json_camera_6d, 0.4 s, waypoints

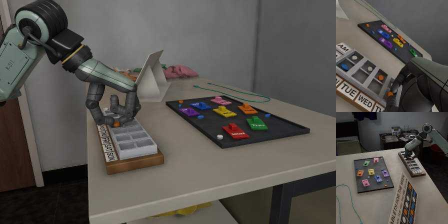R -119 32 578, 3 96 29, 94 -12 32, 2, tips 22 41 129, 24 69 131, 8 54 78, -13 51 69. Base. Camera 230, -3 -96 -29
{"arm": {"position": [-0.119, 0.032, 0.578], "rotation": [-0.340, -0.261, 0.903, 0.940, -0.124, 0.318], "gripper": 0.002, "thumb": [0.022, 0.041, 0.129], "index": [0.024, 0.069, 0.131], "middle": [0.008, 0.054, 0.078], "ring": [-0.013, 0.051, 0.069]}, "base": [0.000, 0.000, 0.000]}

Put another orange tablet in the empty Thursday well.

{"arm": {"position": [-0.119, 0.027, 0.577], "rotation": [-0.340, -0.261, 0.903, 0.940, -0.124, 0.318], "gripper": 0.007, "thumb": [0.022, 0.036, 0.129], "index": [0.023, 0.075, 0.131], "middle": [0.008, 0.053, 0.081], "ring": [-0.013, 0.049, 0.072]}, "base": [0.000, 0.000, -0.001]}
